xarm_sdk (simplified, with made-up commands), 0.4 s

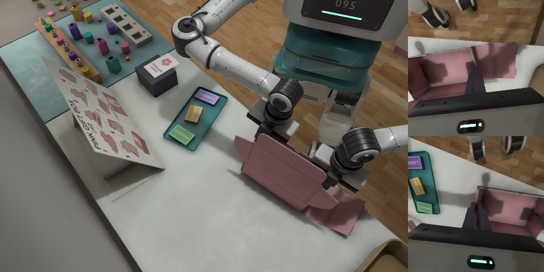R 417 -107 90, -5 -17 -99, 26 95 -17, 9. L 482 93 63, -2 -9 -100, 27 96 -9, 0. Base. Camera 932 -29 910, -49 -25 -84, -39 92 -5
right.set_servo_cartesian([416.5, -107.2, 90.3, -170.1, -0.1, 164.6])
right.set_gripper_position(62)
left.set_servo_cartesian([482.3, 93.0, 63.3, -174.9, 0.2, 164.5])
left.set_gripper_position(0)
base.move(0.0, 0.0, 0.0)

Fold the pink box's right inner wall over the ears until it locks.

right.set_servo_cartesian([417.1, -107.1, 84.0, -172.1, -0.1, 164.3])
right.set_gripper_position(29)
left.set_servo_cartesian([480.6, 93.2, 57.3, -174.9, -0.2, 164.4])
base.move(-0.1, 0.0, 0.0)
